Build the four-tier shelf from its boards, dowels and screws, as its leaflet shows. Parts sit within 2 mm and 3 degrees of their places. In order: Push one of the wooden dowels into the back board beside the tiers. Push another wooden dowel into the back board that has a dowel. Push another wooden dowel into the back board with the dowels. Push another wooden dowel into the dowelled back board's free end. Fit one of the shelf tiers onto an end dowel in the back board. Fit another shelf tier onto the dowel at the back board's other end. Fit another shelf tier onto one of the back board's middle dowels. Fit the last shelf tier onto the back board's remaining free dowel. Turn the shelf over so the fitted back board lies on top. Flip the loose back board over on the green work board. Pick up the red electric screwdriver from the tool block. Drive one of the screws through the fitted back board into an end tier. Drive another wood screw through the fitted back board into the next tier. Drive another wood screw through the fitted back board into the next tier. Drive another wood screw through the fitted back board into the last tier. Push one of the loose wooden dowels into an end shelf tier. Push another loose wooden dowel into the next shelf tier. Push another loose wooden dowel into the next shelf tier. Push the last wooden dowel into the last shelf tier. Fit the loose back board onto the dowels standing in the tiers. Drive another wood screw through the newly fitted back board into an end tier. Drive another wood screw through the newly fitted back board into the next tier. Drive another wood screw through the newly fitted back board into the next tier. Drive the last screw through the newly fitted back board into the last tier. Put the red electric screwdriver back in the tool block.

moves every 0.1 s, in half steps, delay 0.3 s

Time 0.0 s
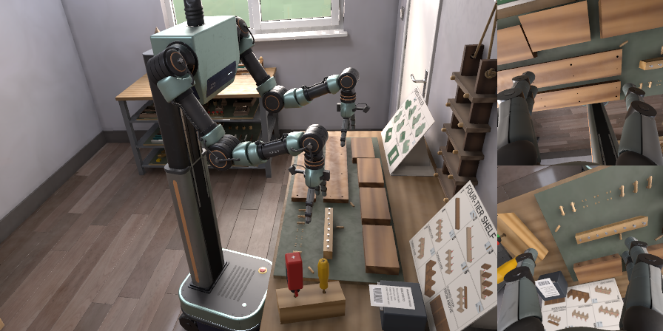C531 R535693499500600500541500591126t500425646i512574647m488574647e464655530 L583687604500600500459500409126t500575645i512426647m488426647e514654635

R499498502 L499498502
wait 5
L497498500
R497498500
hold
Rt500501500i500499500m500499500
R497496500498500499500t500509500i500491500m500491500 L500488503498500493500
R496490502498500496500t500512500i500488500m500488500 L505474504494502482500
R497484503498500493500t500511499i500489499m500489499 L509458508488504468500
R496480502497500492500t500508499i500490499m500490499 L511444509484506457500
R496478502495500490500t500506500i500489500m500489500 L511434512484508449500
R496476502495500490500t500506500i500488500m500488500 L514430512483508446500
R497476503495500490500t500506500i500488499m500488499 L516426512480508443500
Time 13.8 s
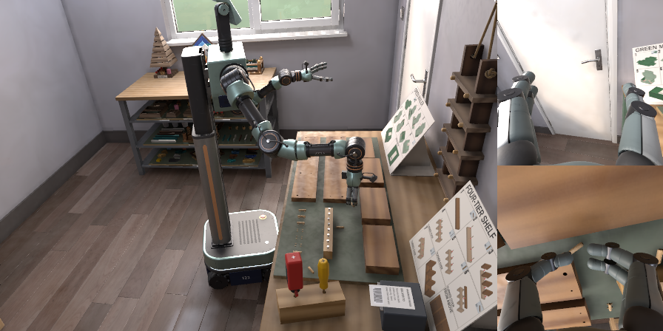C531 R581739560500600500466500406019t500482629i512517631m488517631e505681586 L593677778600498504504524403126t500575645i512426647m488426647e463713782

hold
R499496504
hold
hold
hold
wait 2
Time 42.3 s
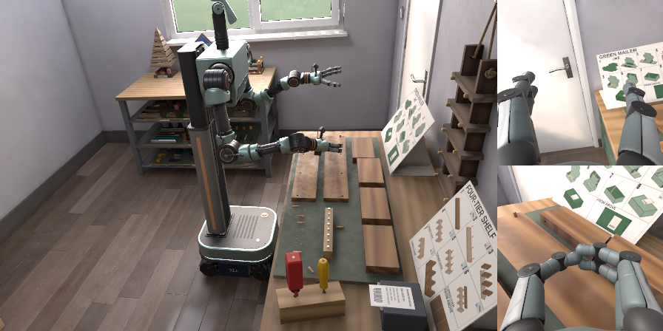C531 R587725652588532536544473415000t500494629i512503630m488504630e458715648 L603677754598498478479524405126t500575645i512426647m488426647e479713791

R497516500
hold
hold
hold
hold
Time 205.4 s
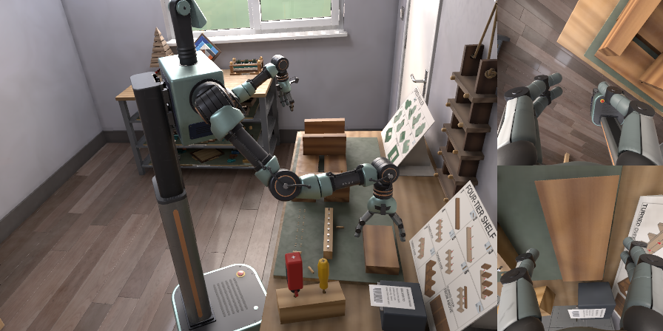C531 R588729498497599486598500481126t500428645i512571647m488571647e510672499 L533697719514599508535502406054t500536645i512466646m488465647e457670685

hold
R499498502
R499498504
hold
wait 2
R498516499t500505500i500495500m500495500
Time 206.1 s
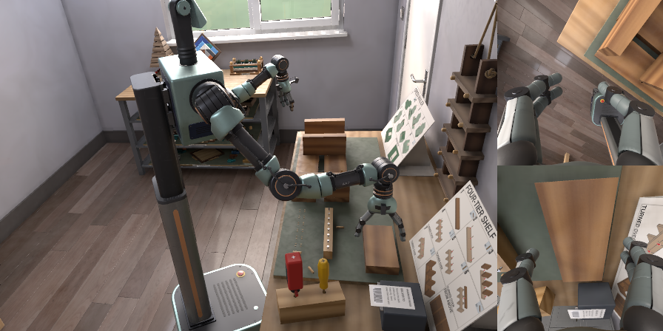C531 R589729499497599487598500481126t500428645i512571647m488571647e511672500 L533697719514599508535502406054t500536645i512466646m488465647e457670685

R500534500
R499540502t500505500i500496500m500496500
R499534502t500503500i500496500m500496500
R497526500t500503500i500496500m500496500
R497518500i500496500m500496500
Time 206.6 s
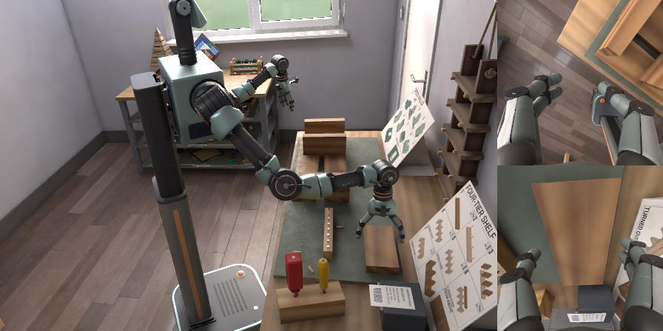C531 R589734499497599487598500481117t500432646i512566647m488566647e511672502 L533697719514599508535502406054t500536645i512466646m488465647e457670685

R498508499t500503500i500496500m500496500
Rt500503500i500496500m500496500
Rt500503500i500496500m500496500
Rt500503500i500496500m500496500
Rt500503500i500496500m500496500
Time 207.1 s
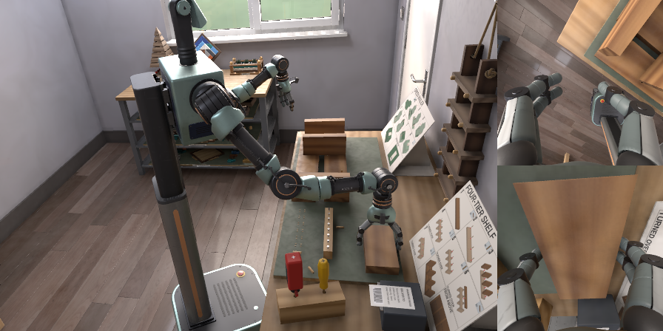C531 R589740499497599487598500481106t500437646i512560647m488560647e511673503 L533697719514599508535502406054t500536645i512466646m488465647e457670685

Rt500503500i500496500m500496500
Rt500503500i500496500m500496500
Rt500505500i500496500m500496500
R497498500t500521501i500484501m500485501
Rt500536497i500473499m500473499
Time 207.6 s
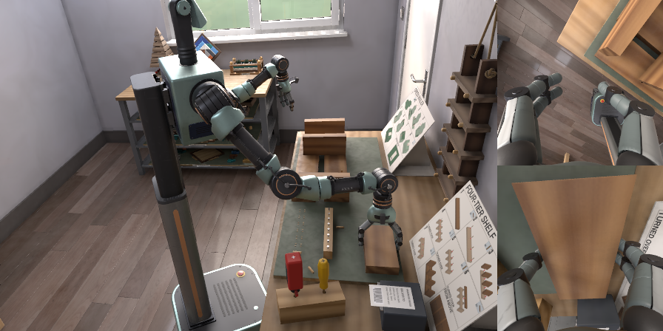C531 R589739499497599487598500481098t500441646i512556647m488556647e511673503 L533697719514599508535502406054t500536645i512466646m488465647e457670685

Rt500541496i500469498m500469498
Rt500542494i500467497m500467497
R498494499 L500498497t500504500i500495500m500496500
R498474499i500466497 L506494490497500497500t500509500i500490500m500491500
R499450504500496500500 L517488478491498495500
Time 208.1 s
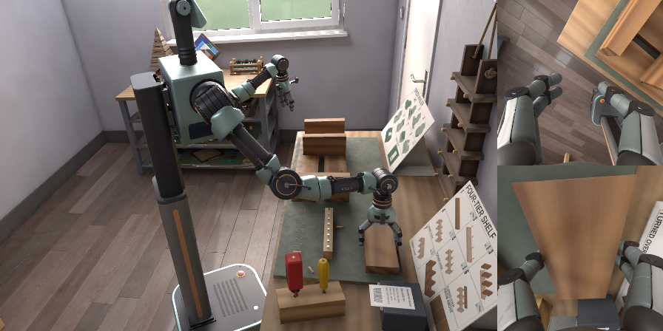C531 R589739499497599486598500481093t500444646i512554647m488554647e511673503 L533697719514599508535502406054t500536645i512466646m488465647e457670685

R499432531505482497500 L527480465487496494500
R498428564513468498500 L535478459484496494500i500498500
R495436585517456496500 L541476453482496493500
R494444598520450496500 L543472450481496491500
R492450604521446494500 L542472449481496491500
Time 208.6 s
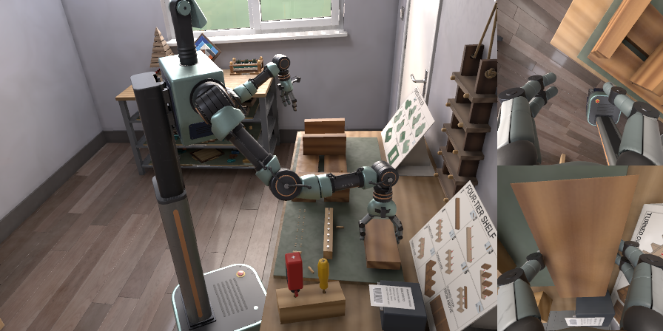C531 R589730503500599489599499489093t500444646i512554647m488554647e510673501 L538695714517599501536495407071t500545645i512456646m488457647e462669683

R493450600521446491500 L540472450481496491500
R490450600521446491500 L540470447481496491500
R492452598522448493500 L540470447481496491500
R495450601522448493500 L542468449481496494500
R494452598522448490500 L540470450481496494500
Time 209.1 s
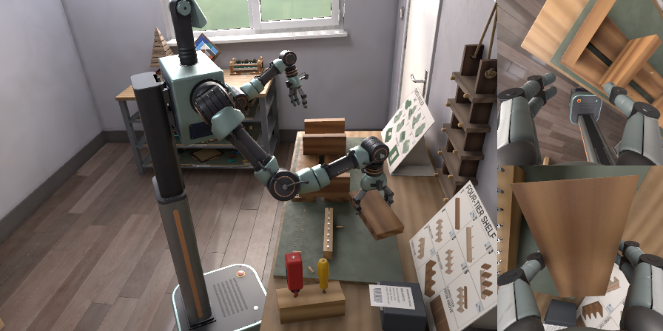C531 R588717529506600508594492534093t500444646i512554647m488554647e509676507 L549688701524596486539477411071t500545645i512456646m488457647e470665679

R495450601522448490500 L540468450482496493500
R493452597522450490500 L538468450482496493500
R494450598522448490500 L537466448482496493500
R493450600523448488500 L537464448481496494500
R492452598522448490500 L536466449483496496500
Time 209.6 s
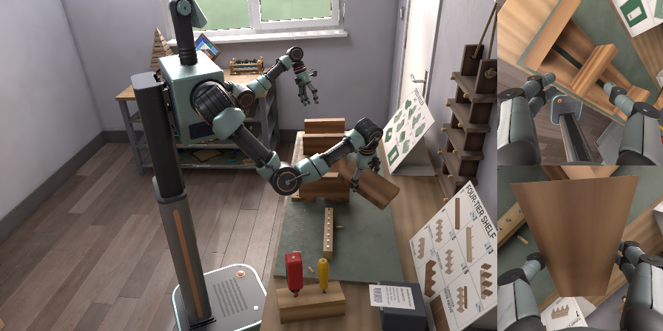C531 R588705556505595529567475570093t500444646i512554647m488554647e513676519 L561681687530591471540461417071t500545645i512456646m488457647e478661675

R492450601523448488500 L539464449481496494500
R493448600523448488500 L540464447482496493500
R493450597522448487500 L536464449484496494500
R493450600522448487500 L535462448483496496500
R493450600522450487500 L535462451483496496500
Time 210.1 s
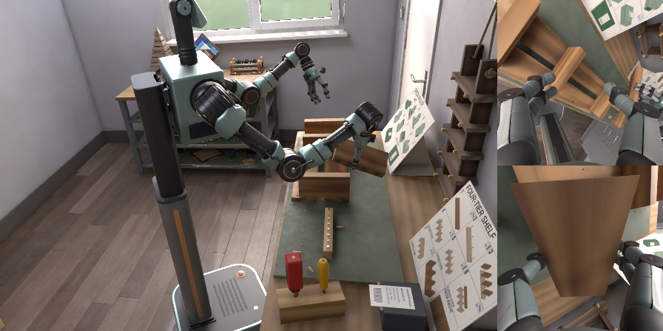C531 R586693582495587548526455585093t500444646i512554647m488554647e519670535 L572672673535584458541446426071t500545645i512456646m488457647e485656670

R493446603523448486500 L537460448481494494500
R494448598524450484500 L533464449483494496500
R494452587523458486500 L529466454485496495500
R491460572519464487500 L523470461487496497500
R491468550513474491500 L516476472490496496500
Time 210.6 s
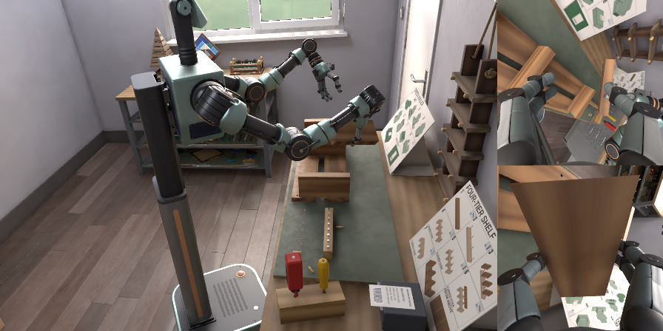C531 R585681609479578558481438576093t500444646i512554647m488554647e526657551 L582663660540575447541434438071t500545645i512456646m488457647e490651665

R490476536509482492500 L510482479493498499500
R493484518507490495500 L503488487
R496492505
L497498497
R497496497 L497498497
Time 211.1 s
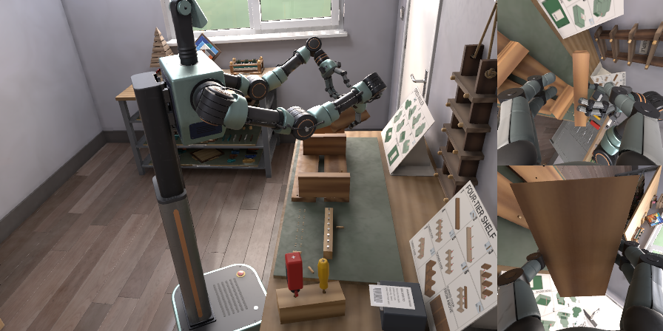C531 R584673625470573562457432559093t500444646i512554647m488554647e529646558 L588657652543569442542428445071t500545645i512456646m488457647e493648662

hold
hold
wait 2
R494496498
hold
R495496496
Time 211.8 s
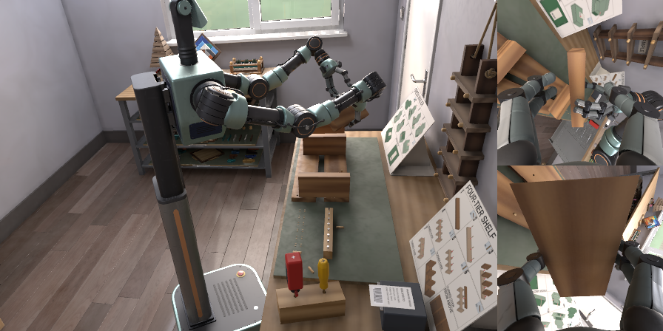C531 R584673625469572562457431559093t500444646i512554647m488554647e529646558 L588657652543569442542428445071t500545645i512456646m488457647e493648662

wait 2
L504516490497496500500t500496500i500504500m500504500
L513536479496494502500t500495500i500505500m500505500
L519548469496496505500t500495500i500505500m500505500
L523544464497498503500t500495500i500505500m500505500
L520538465t500495500i500505500m500505500
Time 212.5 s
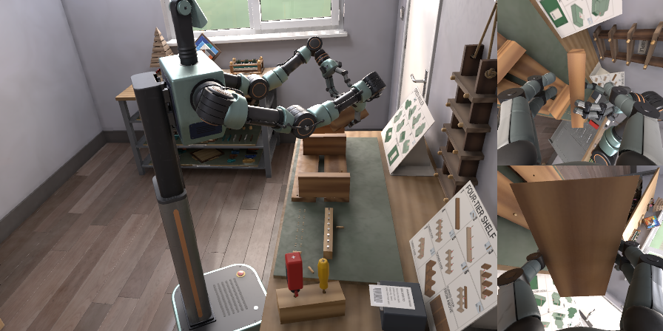C531 R583673625469572562457431559093t500444646i512554647m488554647e529647557 L589659650543568441543427447068t500543645i512458646m488458647e493649661

L516530472t500495500i500505500m500505500
L511522478t500495500i500505500m500505500
L506512484t500495500i500505500m500505500
L499506492t500495500i500505500m500505500
Lt500495500i500505500m500505500
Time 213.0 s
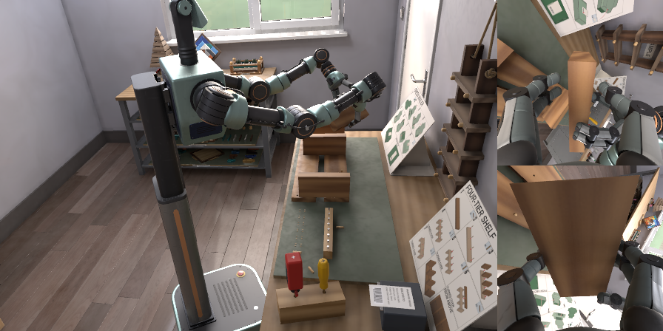C531 R584673625469572562457431559093t500444646i512554647m488554647e529647557 L595670643543568441545427449053t500536645i512465646m488465647e494648656

Lt500495500i500505500m500505500
Lt500495500i500505500m500505500
Lt500495500i500505500m500505500
Lt500495500i500505500m500505500
Lt500495500i500505500m500505500
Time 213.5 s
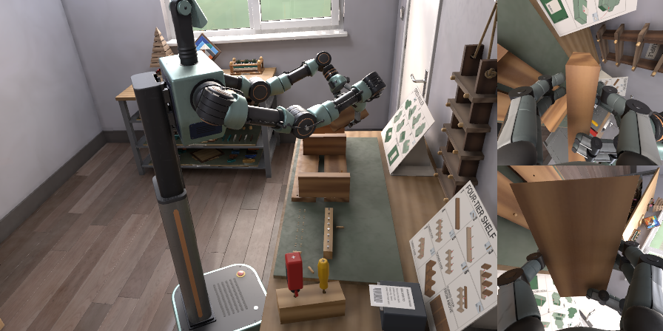C531 R583673625469572562457431559093t500444646i512554647m488554647e529647557 L595671641543568441545427448039t500528645i512472646m488473647e494649655

Lt500499500i500505500m500505500
Lt500493498i500504499m500505499
Lt500479492i500514495m500515495
Lt500467484i500523491m500524490
Lt500466481i500526489m500527488
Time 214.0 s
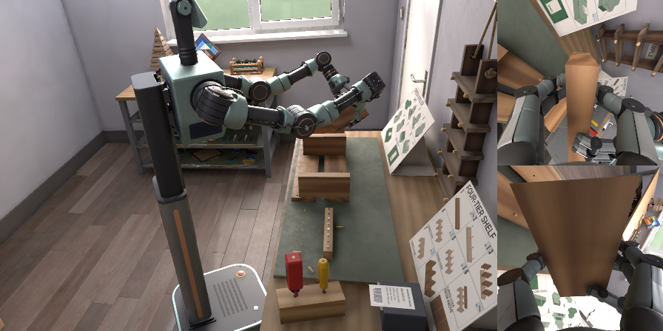C531 R583673625469572562457431559093t500444646i512554647m488554647e529647557 L595671641543568441545427448030t500525646i512478647m488478647e494649655

Lt500465482i500527489m500528488
Lt500466482
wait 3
L496496499 B499498497
B497491487
L496496499 B494482472
B491472457
B488464444
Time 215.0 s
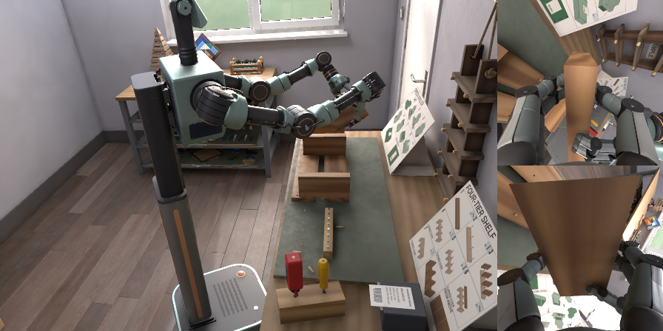C531 R584673624470572562457432559093t500444646i512554647m488554647e529646555 L596671640543568441545427448026t500522645i512478646m488478646e496649653

L497494485 B486457435
B484454429
R493494499 B482452425
B481451423
B483453426
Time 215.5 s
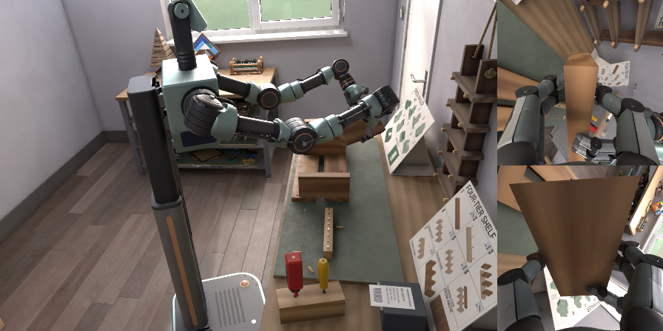C531 R589673576482572567469431566093t500444646i512554647m488554647e521647515 L604671590531568434535427441026t500522645i512478646m488478646e509649618

B485459434
B487464442
B491472456
B494480469
B497490484
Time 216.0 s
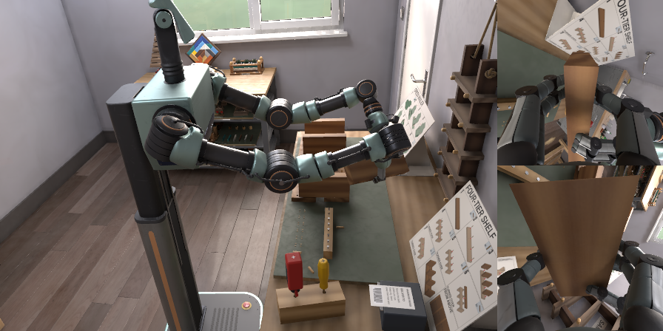C531 R581673508499572569487431571093t500444646i512554647m488554647e501647469 L599671518513569429518427434026t500522645i512478646m488478646e514648572

hold
hold
hold
hold
hold
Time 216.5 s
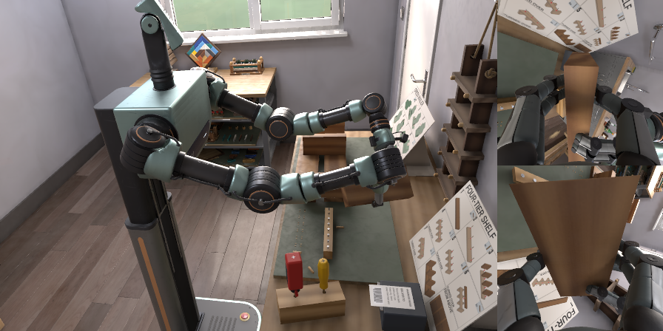C531 R575673490505572569492431572093t500444646i512554647m488554647e495646460 L594671499508569428513427433026t500522645i512478646m488478646e514648562

hold
hold
hold
hold
hold
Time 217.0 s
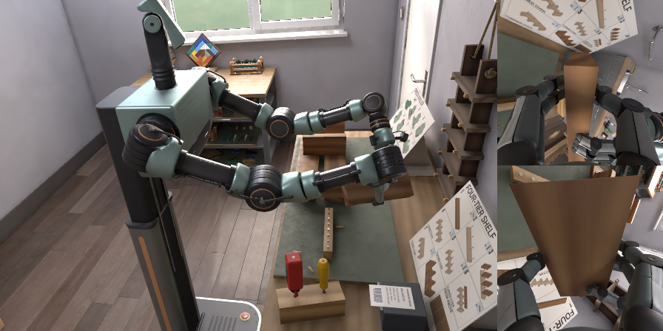C531 R576673490505572569492431572093t500444646i512554647m488554647e495647460 L594671499508568428513427433026t500522645i512478646m488478646e514648562

Rt500528499i500478500m500478500 L496498502
Rt500507501i500495501m500495501
Rt500499500i500501500m500501500 L495500503
Rt500498500i500502500m500502500
R496496499t500497500i500503500m500503500 L496500505
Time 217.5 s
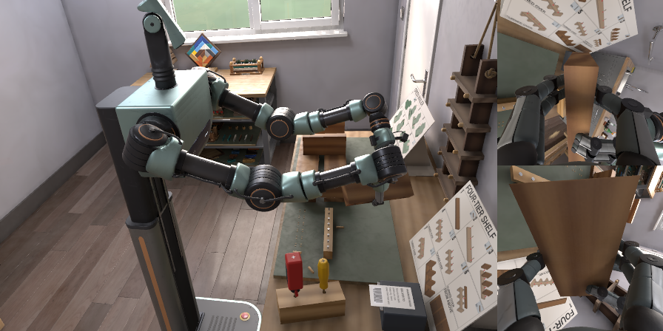C531 R576673491505572569492431572094t500443646i512554647m488554647e495646460 L594671499508568427513427433026t500522645i512478646m488478646e514649562

Rt500495500i500505500m500505500 L496500505
R496496499t500488499i500513500m500513500 L497512516
R494494498t500488500i500513500m500513500 L497524534502500501500
R495492496 L495532567507504501500
R495490496t500498500 L490530594513510500500t500467483i500528488m500529487
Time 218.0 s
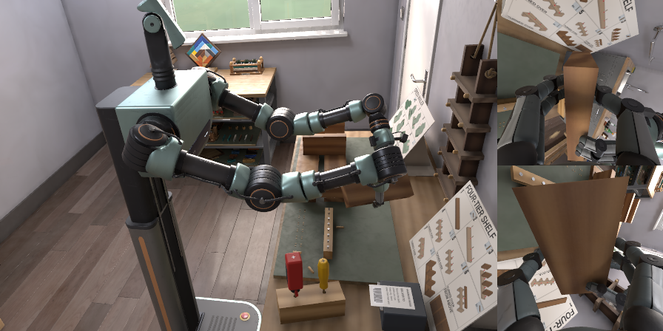C531 R576672491505572569492431572106t500436645i512559647m488559647e495646460 L594673500508568427513427433026t500521645i512478646m488478647e514650563

R494488495t500501500 L484526613517514502500
R494488495 L479518622520516501500
R494492495 L478510621521516503500
R495494493 L478510621521516503500
L479510622520516501500
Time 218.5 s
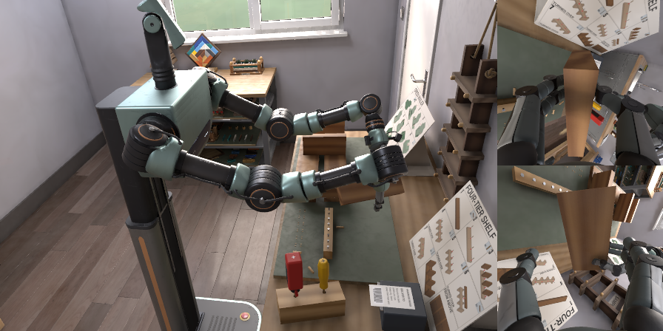C531 R576671489505572569492431572126t500427645i512571647m488571647e495646459 L593681522503576435508435425026t500521645i512478646m488478647e514654574

R496496499 L482510625521514500500
L486510623524512500500
L488512621526512501500
L486516620524510500500
L484522619524508500500
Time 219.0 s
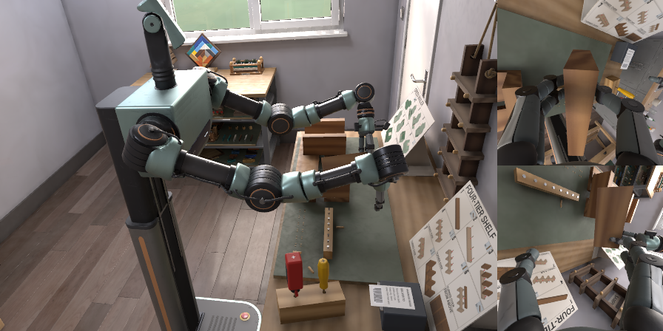C531 R575670488505572569492431572126t500427645i512571647m488571647e495646458 L589685554496587450497450413026t500521645i512478646m488478647e514654589

L476530617524508500500
L470536611523508498500
L460544608525506498500
L452548601527506499500
L445548598529506504500
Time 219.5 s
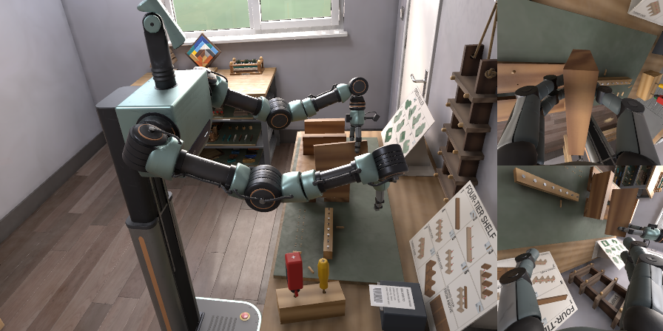C531 R575670489505572569492431572126t500427645i512571647m488571647e495646458 L585692585494595470489470405026t500521645i512478646m488478647e510656601

L443548593527504505500
L448548579526504507500
L459546560522502506500
L475542532513502503500
L489538509
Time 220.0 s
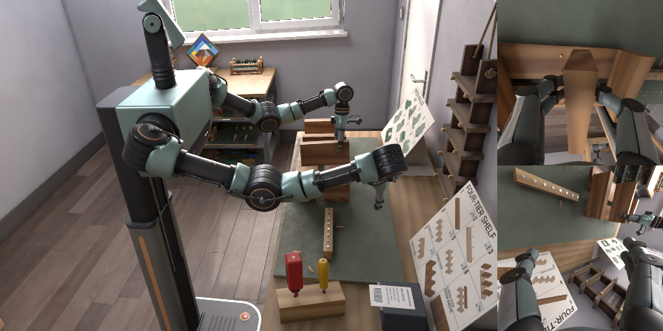C531 R575670489505572569492431572126t500427645i512571647m488571647e495646458 L573706612492599494484493402026t500522645i512478646m488478647e499665613

L497522497
hold
L497496497
hold
hold
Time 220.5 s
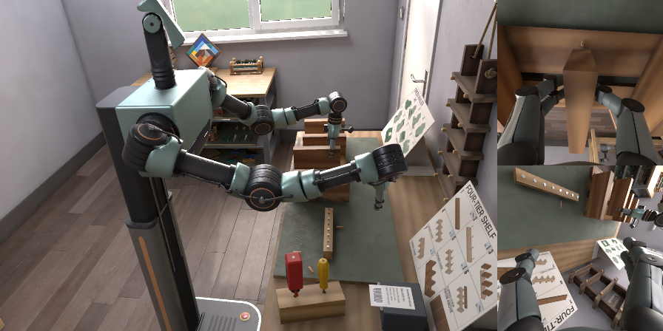C531 R576670489505572569492431572126t500427645i512571647m488571647e495646458 L570716619491600501483500401026t500522645i512478646m488478647e496667614

hold
R495498496 L497492497
R497498495 L497492495
L497492495
hold
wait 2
